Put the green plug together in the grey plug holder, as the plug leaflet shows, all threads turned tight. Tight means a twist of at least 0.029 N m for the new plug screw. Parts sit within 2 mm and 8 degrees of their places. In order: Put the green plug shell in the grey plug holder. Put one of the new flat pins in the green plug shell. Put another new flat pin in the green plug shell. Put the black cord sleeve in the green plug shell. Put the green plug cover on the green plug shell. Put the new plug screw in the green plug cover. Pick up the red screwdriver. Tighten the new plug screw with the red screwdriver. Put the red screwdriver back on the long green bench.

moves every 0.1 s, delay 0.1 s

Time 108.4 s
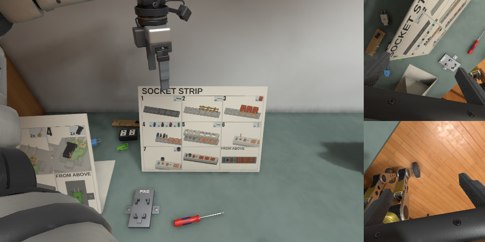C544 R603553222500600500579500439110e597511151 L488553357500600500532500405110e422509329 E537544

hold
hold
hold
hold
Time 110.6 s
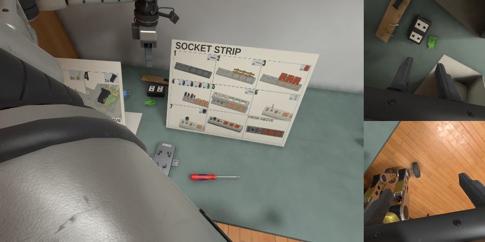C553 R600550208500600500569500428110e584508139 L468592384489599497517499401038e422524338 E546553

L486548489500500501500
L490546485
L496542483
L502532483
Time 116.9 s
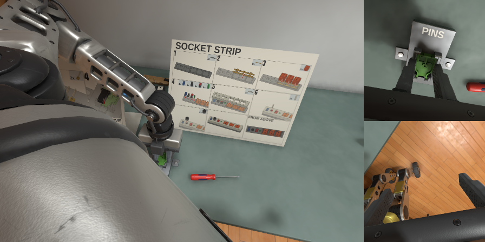C553 R600550208500600500569500428110e584508139 L483628310497599487598500479028e427536340 E546553

hold
L500500500500500500512
hold
L500498500
L500495500
L500494500
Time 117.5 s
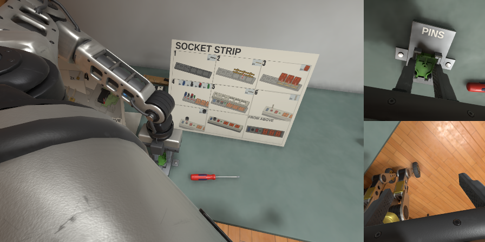C553 R600550208500600500569500428110e584508139 L483628310497599487598500479031e427536340 E546553

L500493500500500500496
L500486501
L501477504500499500491
L503472516501495500500
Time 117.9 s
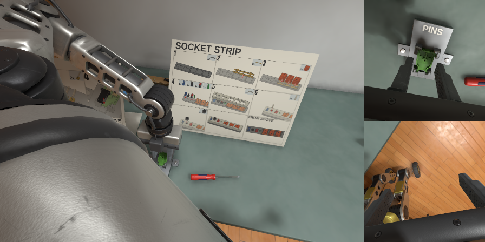C553 R600550208500600500569500428110e584508139 L483623310497599487598500480029e425535339 E546553

L505471530502490500495
L504475541503488500500
L502479547503488500495
L497482548502491500500
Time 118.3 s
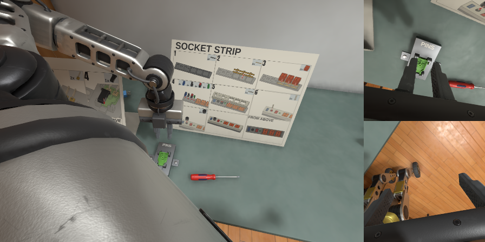C553 R600550208500600500569500428110e584508139 L485611324499599490600500493019e419531335 E546553

L492483548502493501495
L486485548502494502500
L482487546501494502496
L476493540500494502500
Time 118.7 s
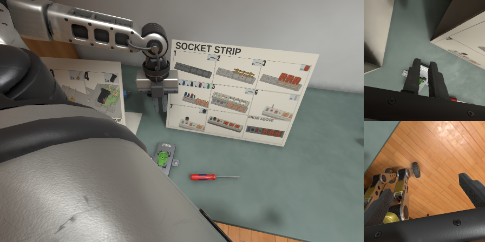C553 R600550208500600500569500428110e584508139 L481604344498600492600502504010e415530332 E546553

L472498535500494501500
L470502533500493500500
L470505533500492500500
L473508538501491500500
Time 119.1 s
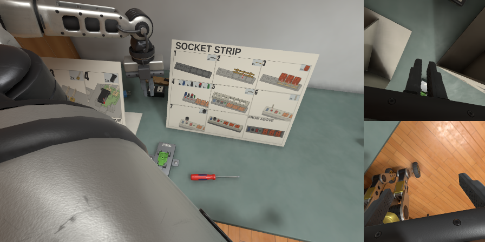C553 R600550208500600500569500428110e584508139 L469603360499600491599503514010e411529329 E546553

L477509544503491499500
L484510548504492499500
L491512550505493500500
Re500500500 L501516549505494500500e530501523
